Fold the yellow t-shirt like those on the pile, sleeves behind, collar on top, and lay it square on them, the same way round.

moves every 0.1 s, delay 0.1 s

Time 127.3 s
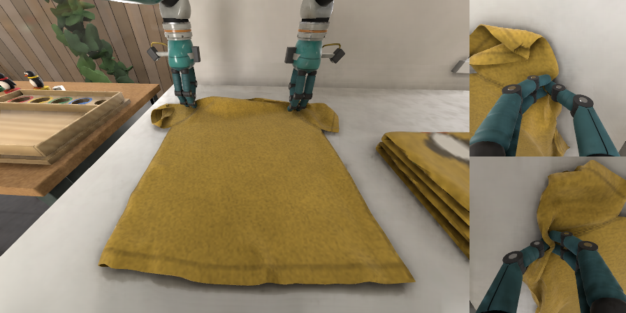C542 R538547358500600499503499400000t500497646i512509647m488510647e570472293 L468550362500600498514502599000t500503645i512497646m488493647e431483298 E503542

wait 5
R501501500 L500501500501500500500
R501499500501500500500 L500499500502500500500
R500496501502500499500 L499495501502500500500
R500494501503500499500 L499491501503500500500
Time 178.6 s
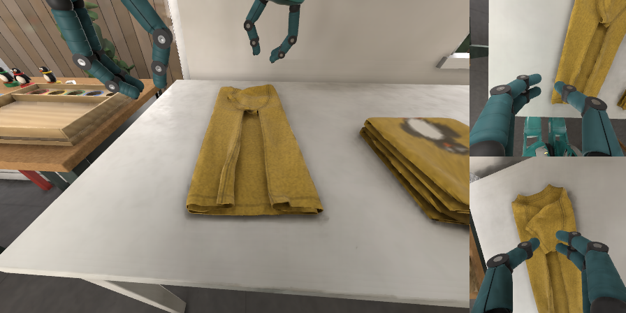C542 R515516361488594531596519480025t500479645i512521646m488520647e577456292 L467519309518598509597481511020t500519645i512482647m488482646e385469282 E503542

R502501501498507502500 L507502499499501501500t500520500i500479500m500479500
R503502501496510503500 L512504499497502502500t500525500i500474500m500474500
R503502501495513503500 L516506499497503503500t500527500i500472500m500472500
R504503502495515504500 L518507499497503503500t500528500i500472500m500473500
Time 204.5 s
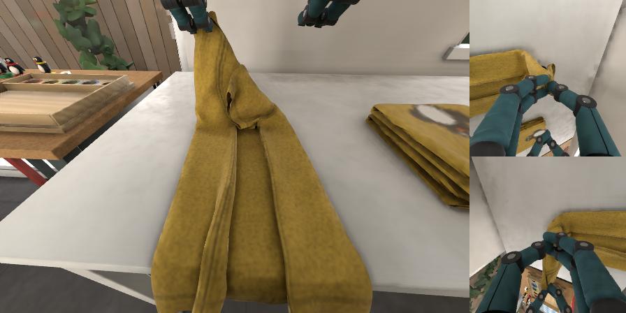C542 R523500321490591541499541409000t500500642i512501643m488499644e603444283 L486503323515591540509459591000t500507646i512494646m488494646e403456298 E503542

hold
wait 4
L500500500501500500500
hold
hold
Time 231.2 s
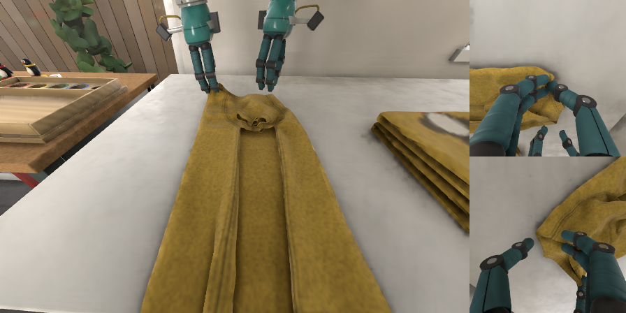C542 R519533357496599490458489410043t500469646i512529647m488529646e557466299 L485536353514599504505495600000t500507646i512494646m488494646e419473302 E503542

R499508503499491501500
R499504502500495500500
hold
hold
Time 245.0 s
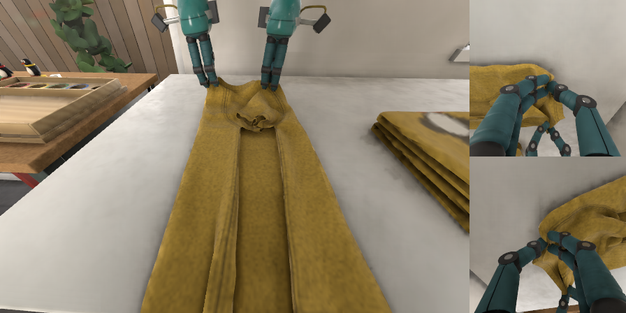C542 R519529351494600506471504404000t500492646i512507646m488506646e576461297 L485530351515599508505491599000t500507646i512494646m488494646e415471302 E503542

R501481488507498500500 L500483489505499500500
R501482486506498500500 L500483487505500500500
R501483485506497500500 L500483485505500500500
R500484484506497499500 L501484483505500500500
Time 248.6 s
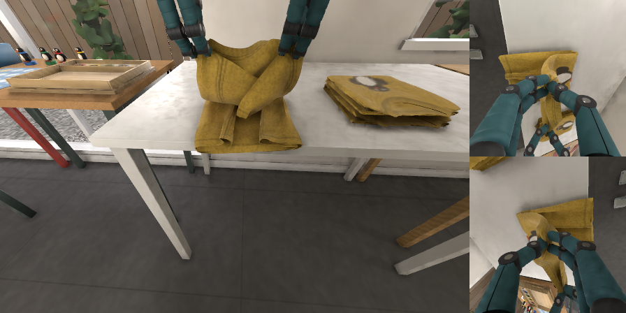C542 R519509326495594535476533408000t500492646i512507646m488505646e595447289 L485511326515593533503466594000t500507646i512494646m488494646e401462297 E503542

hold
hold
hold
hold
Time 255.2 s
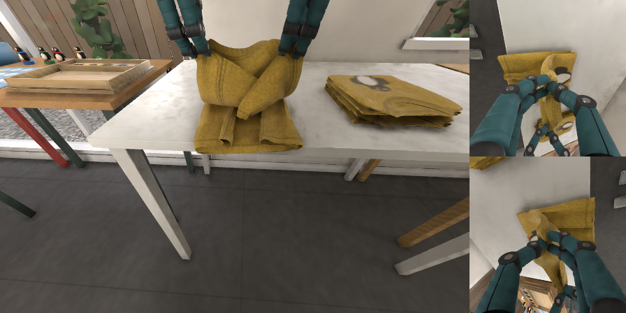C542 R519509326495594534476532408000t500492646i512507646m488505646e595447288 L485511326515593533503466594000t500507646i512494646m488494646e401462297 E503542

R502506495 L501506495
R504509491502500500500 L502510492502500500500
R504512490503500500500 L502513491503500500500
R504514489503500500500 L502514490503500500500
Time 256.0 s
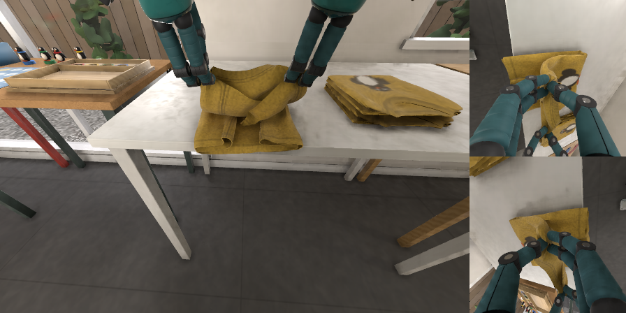C542 R523519319495591541476539411000t500492646i512507646m488505646e599453287 L486521319516590540502459591000t500507646i512494646m488494646e402469296 E503542

R503516492 L502516493502500500500
R503516493502500500500 L502516494502500500500
R504516493e501508499 L501517494502500500500
R504516493502500500500 L501516494502500500500
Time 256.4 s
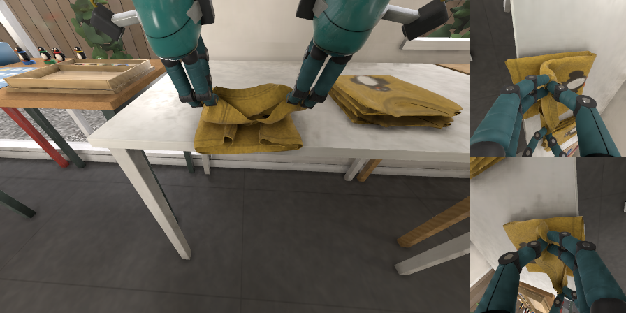C542 R524526316496590544477542412000t500492646i512507646m488505646e600457286 L487528316516589543502456590000t500507646i512494646m488494646e403474296 E503542

R503516494 L502516494e502509499
R503517495501500500500 L502516495501500500500e503508499
R503516495502501500500 L501516496502500500500
R502514496 L501514497
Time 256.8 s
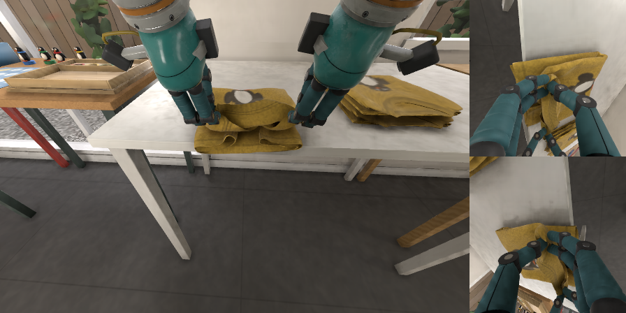C542 R526533313496588546476544414000t500492646i512507646m488505646e600462286 L488535314516588545502454589000t500507646i512494646m488494646e404479295 E503542

R501509497501500500500 L501510498
R501505499
hold
hold
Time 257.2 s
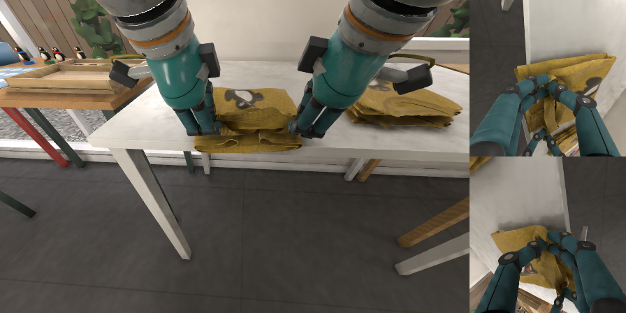C542 R526535313496588547476545414000t500492646i512507646m488505646e601464285 L488537313516588545502454589000t500507646i512494646m488494646e404481295 E503542

hold
hold
hold
L500501501
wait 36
R499500499 L499500500
R498500499 L497500499501500500500
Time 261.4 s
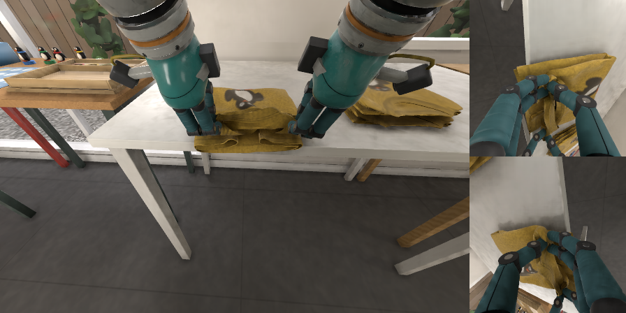C542 R526535313496588547476545414000t500492646i512507646m488505646e600464286 L488537314516588545502454589000t500507646i512494646m488494646e404481295 E503542

R497500498 L496500499
R497500498 L495500498
R497500498 L496500499500499500500
R498500498i500480490m500482491 L497500499t500475485i500517491
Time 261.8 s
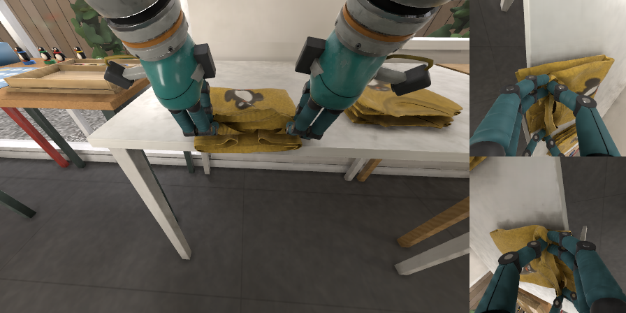C542 R525535312496588547476545414000t500492646i512507646m488505646e599465286 L486537313516587546502453588000t500507646i512494646m488494646e402481294 E503542

Rt500517490i500488493m500489494 L498500499t500484490i500510494m500511494
R499499498t500500497i500502498m500503499 L499500498t500500497i500497499m500497499
Rt500488500i500512500m500513501 L500500498t500512500i500487501m500487501
R500499498t500486500i500513501m500515501 L500499498t500514500i500486501m500485501
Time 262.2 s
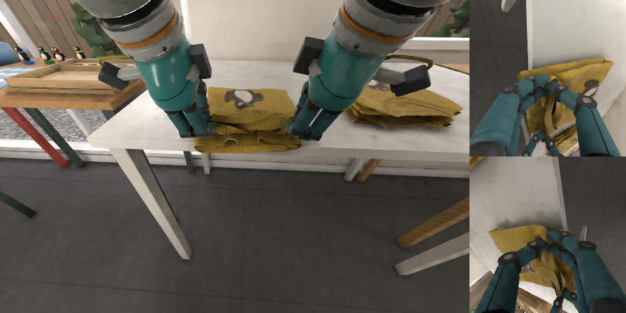C542 R524535311496588547476545414000t500491645i512508645m488507645e599465286 L485537312516587546501453588000t500508644i512492645m488493645e402481294 E503542

R500500498t500486501i500513501m500514501 L500499498t500514501i500487501m500486501
R500500498t500494501i500506501m500506501 L500499498t500506500i500494500m500494500
R500499498t500499500i500502500 L500500498i500498500
R500499498i500499500m500499500 L500500498m500501500
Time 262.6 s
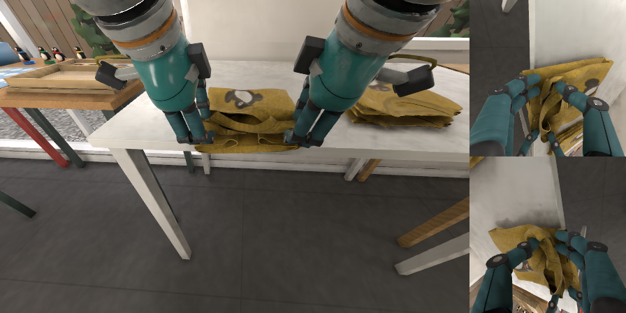C542 R524535310496588547476545414027t500477646i512521647m488521647e599465286 L485537311516587546501453588025t500522645i512479646m488479647e402481294 E503542

R500499498i500499500 L500500498t500500501i500501500
R500500498t500501500 L500499498
R500500497 L500500497
R500500495499500500500 L500500496499500500500
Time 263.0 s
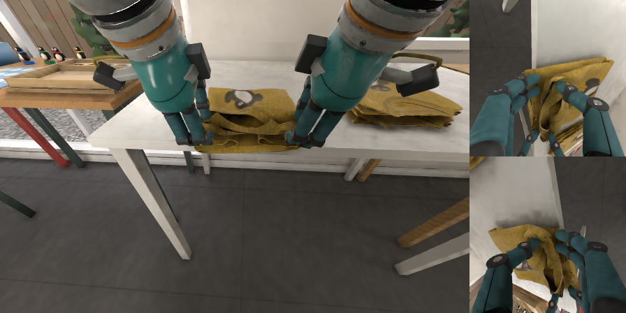C542 R524535310496588547476545414024t500479645i512520647m488520647e599465286 L485537311516587546501453588024t500521646i512480646m488480647e402481294 E503542

R499501493 L499501493
R499501492498500500500 L499501491498501500500
R499501491498500500500 L499501491
R499501491498500500500e498498501 L499501491498500500500
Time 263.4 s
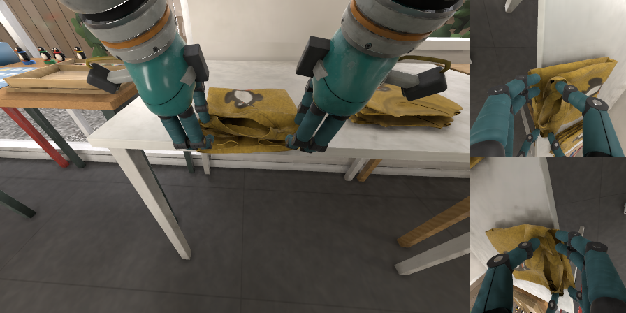C542 R524535306496589545476543413024t500479645i512520647m488520647e599466286 L485537307516588544502455589024t500521646i512480646m488480646e401482293 E503542

R499501491 L499502491
R500501491 L499502491
R500503490 L499502490
R500502490 L499502490e502501501
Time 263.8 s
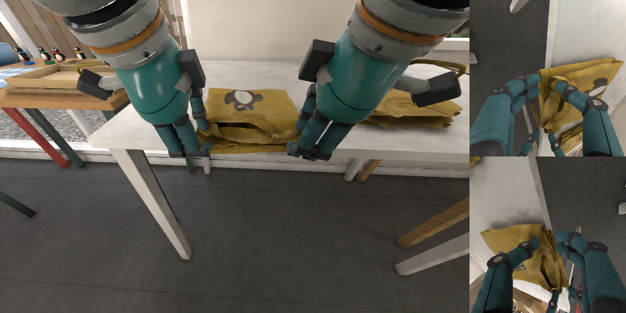C542 R524536302496590544476542412024t500479645i512520647m488520647e598467287 L484538303516589543502456590024t500521646i512480646m488480646e402483293 E503542

R500502491 L499502491
R500502491 L499502492
R499502491 L500502491
R499502491 L500502491
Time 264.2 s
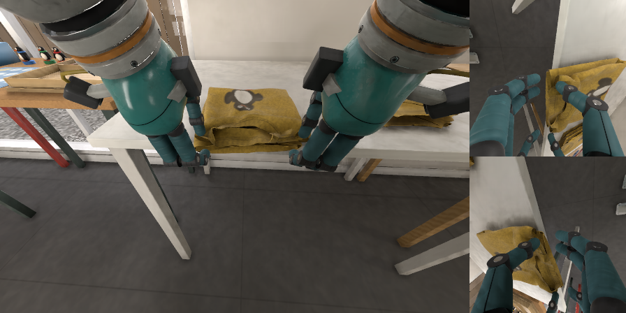C542 R524536298496590544476542412024t500479645i512520647m488520647e597468287 L484538299516589543502456590024t500521646i512480646m488480646e402484293 E503542

R500502493 L499502492
R500502494 L499502495
hold
L500501499
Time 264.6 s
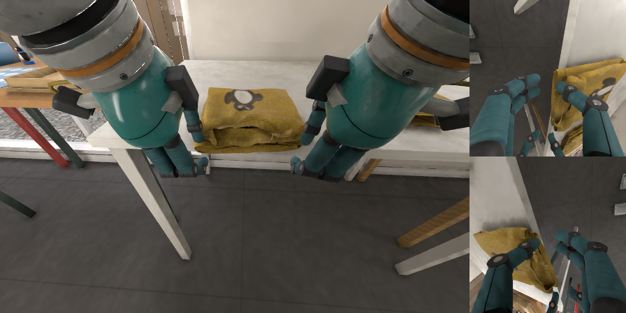C542 R523537295496590544476542412024t500479645i512520647m488520647e597470287 L484539297516589543502456590024t500521646i512480646m488480646e402485293 E503542

hold
hold
hold
R500494501499500500500e500491501 L500494501499500500500
R500487503498500500500 L500487503498500500500
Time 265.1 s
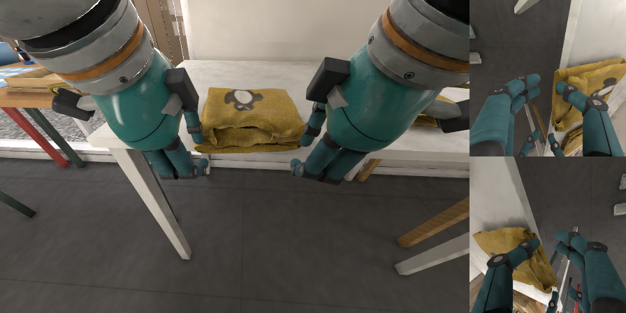C542 R523537295496590544476542412024t500479645i512520647m488520647e597468287 L484539296516589543502456590024t500521646i512480646m488480647e402485293 E503542

R499480507496500500500 L501480506496500500500
R499478511494500500500 L503477510494501501500
R499480517493498500500 L504480517493501502500
R499485523493497499500 L504485523492500502500e502480506
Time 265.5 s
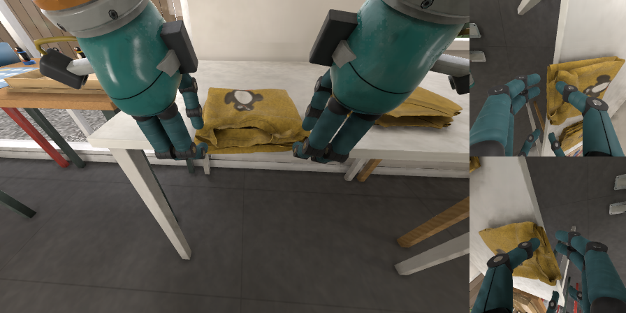C542 R523529299496593538477536410024t500479645i512520647m488520647e599460287 L485531300515592537503462593024t500521646i512480646m488480647e403477295 E503542

R499490527493497499500 L504489526493500502500e503483505
R499492528494497499500 L503491528494500502500e504487504
R499494528495497500500 L503494528494500502500e505491504
R499496528495497500500 L503495528495500502500e507493505
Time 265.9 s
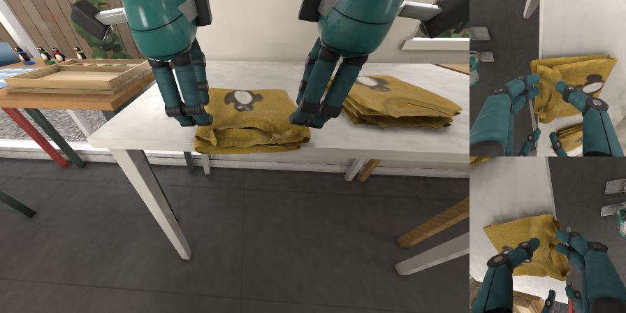C542 R523525310496596528481527406024t500479645i512520647m488520647e599456287 L486527311512596527504472596024t500521646i512480646m488480647e404472297 E503542

R500497529494497499500 L504497528495500502500
R500499529494497499500 L504499528495500502500
R499503528495497499500e490499506 L503502528495500502500
R499507527496497500500 L503506528496500501500
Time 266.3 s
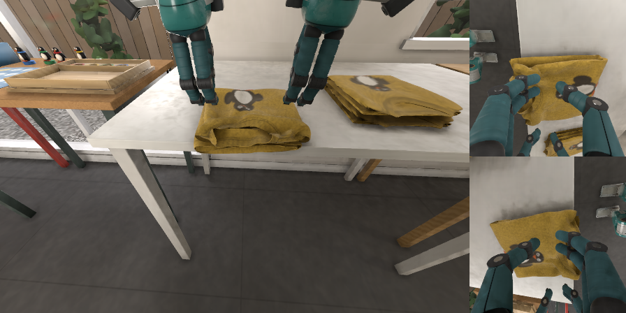C542 R522524322496598519486519403024t500479645i512520647m488520647e595455289 L488526323509598519505481598024t500521646i512480646m488480647e409470300 E503542

R499511526496497500500 L503510526496500502500
R500515523496498500500 L503515523496500502500
R500521514498498500500 L502521515497500501500
R500525506499499500500 L501525507499500501500
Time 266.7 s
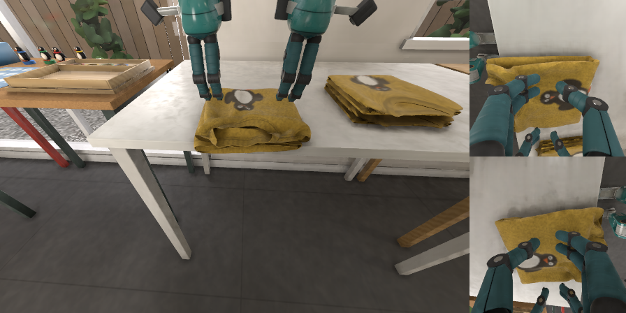C542 R522529333495599513490512401024t500479645i512520647m488520647e590459291 L489531333506599512505487599024t500521646i512480646m488480647e415473301 E503542

R500522502 L500522502
R500516500 L500515500
R500508500 L500508499
L500503500
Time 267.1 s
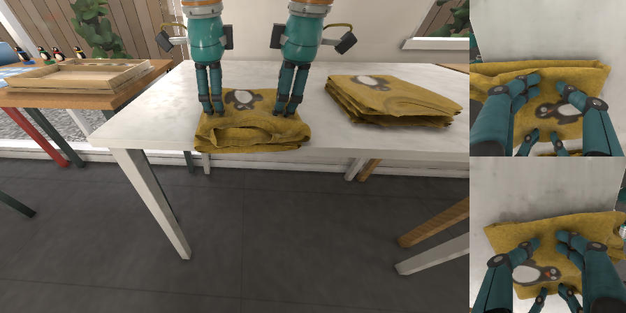C542 R522537333495599512490512401024t500479645i512520647m488520647e589463292 L489539334506599512506488599024t500521646i512480646m488480646e416476301 E503542

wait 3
L500501500
R500501500 Li500499501
L500502500
hold
R500502501m500501500 Lm500499501
L500502501
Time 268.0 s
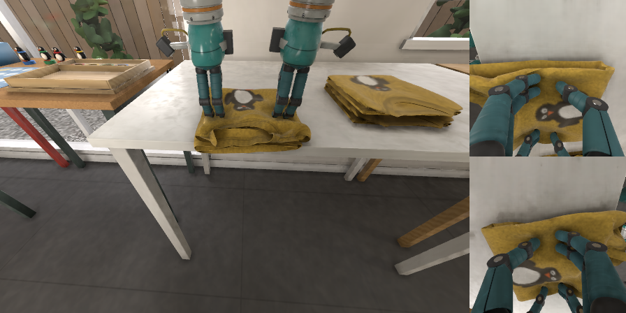C542 R522538333495599513490512401024t500479645i512520646m488520646e589463292 L489540334506599512506487599024t500521646i512481647m488481646e416476301 E503542

R500501500
Ri500501500
Rm500501501
L500501500m500498500
R500501499i500501501 L500502499
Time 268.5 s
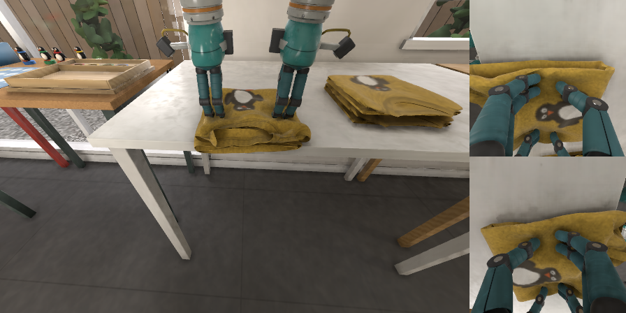C542 R522538333495599513490512401024t500479645i512519646m488520646e589463292 L489540334506599512506488599024t500521646i512481647m488481647e416476301 E503542

R500501497 L500502497i500498501
R500501495 L500502496
R500502495i500502501 L500502496
R500502495 L499502495
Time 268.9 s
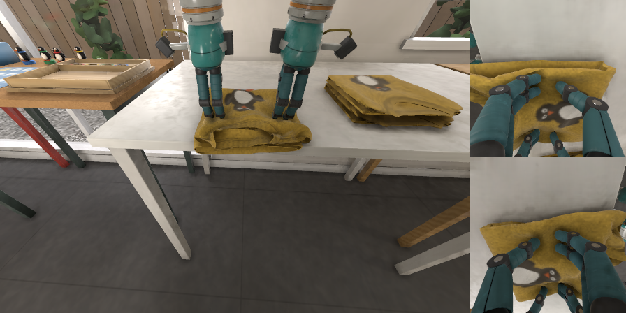C542 R522538332495599513490512401023t500479645i512519647m488519646e590463292 L489540333506599512505487599023t500522646i512482646m488481646e415476301 E503542

R500501495 L499502495i500496501m500497501
R500502495m500503501 L499502495
R500502495 L500503496
L500503497i500495501
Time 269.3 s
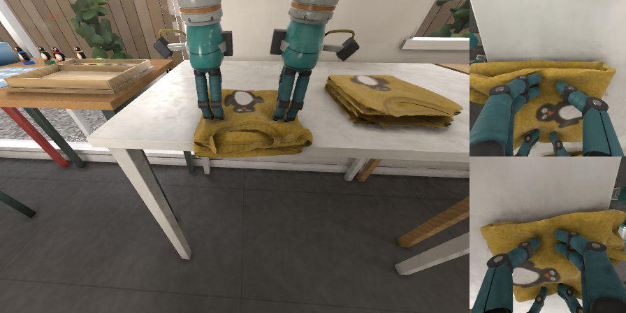C542 R522538330495599513490512401023t500479645i512519647m488519646e591463291 L489540331506599513505487599023t500522646i512482646m488481646e414477300 E503542

Ri500503500m500504501
hold
Li500494502m500496501
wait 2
Rm500504502
hold
Rm500505502 Li500494502
hold
Ri500502501m500505501
R500501499 L500502499
R499501497 L500502498i500493501
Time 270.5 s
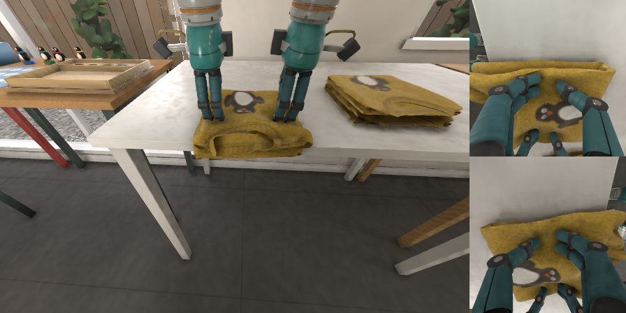C542 R522538330495599513490512401024t500479645i512520647m488520647e591463291 L489540331506599512505487599024t500522646i512481646m488480646e414477300 E503542

R499502495 L499502496
R500502494 L499503495
R500502493 L500503495i500495502
R500502493 L500502495
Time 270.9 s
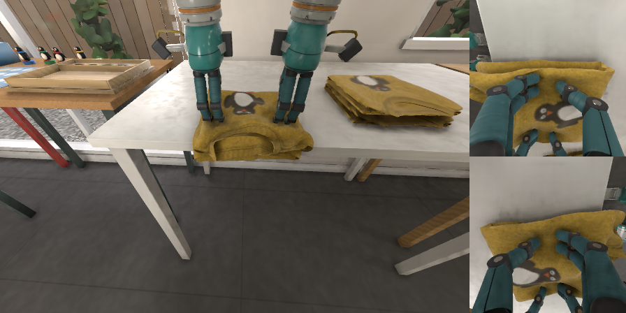C542 R522538328495599513490512401024t500479645i512520647m488520647e591463291 L489540330506599513505487599025t500521646i512479646m488479647e414477300 E503542

R500502494 L499503495m500498501
R500502494 L499503495
R499502494 L499503495
Ri500501501 Li500495502
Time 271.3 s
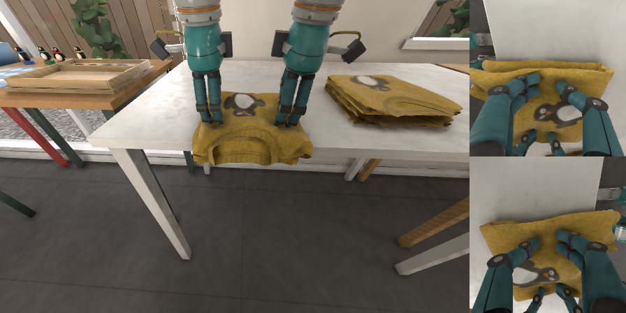C542 R521538325495599513490512401024t500479645i512520647m488520647e592463291 L489540328506599513505487599025t500521646i512480647m488479647e413477300 E503542

R500502498
hold
Lm500499501
Li500495501
Ri500502500
hold
R500498499501500499500 L500499499
R500493499503500499500 L500494499502500500500i500496502
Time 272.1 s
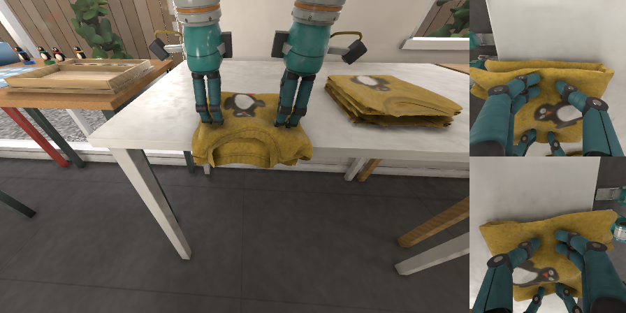C542 R521538325495599513490513401024t500479645i512520647m488520647e592463291 L489540328506599512506487599025t500521646i512479647m488480647e413477300 E503542

R500486500505499499500 L500487499505500499500
R501479500508499499500t500498500i500502500m500505500 L500480500508500499500t500501500i500497501m500498500
R501478500511498499500t500489500i500510500m500509499 L500479500511501500500t500509500i500492499m500491499
R501482501513496499500t500481500i500517500m500515499 L499482500513503500500t500518500i500486498m500483499
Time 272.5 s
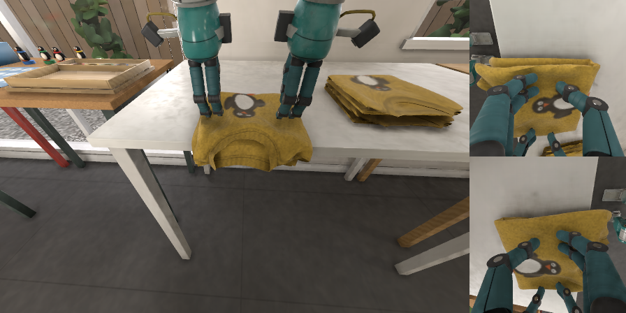C542 R522531325497597522492522403028t500478645i512522647m488525647e593460290 L489533328507598521506479598028t500522646i512476648m488478648e412474300 E503542

R501486502513495499500t500475500i500524500m500521499 L499486500513504499500t500524499i500479498m500476499
R502487502514495498500i500519500m500517500 L500487502513504499500t500520499i500482499
R502488503514495498500 L499488502514504500500m500488500
R503490504514495499500m500505500 L499490503514505500500t500505500
